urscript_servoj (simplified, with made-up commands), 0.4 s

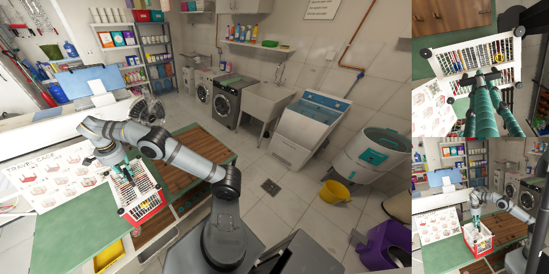R joints 45 -83 52 42 -33 103 63, 552 186 255, 1 0 -100, -84 -54 -1, 27. Torso joints 846. Base. Camera 3 116 848, 59 -47 -66, -62 -78 0
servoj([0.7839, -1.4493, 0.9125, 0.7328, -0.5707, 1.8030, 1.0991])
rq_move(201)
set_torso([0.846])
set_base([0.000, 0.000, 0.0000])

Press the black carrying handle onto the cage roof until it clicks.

servoj([0.7759, -1.4369, 0.9272, 0.7316, -0.5633, 1.7960, 1.0983])
rq_move(254)
set_torso([0.845])
set_base([0.000, 0.000, -0.0003])
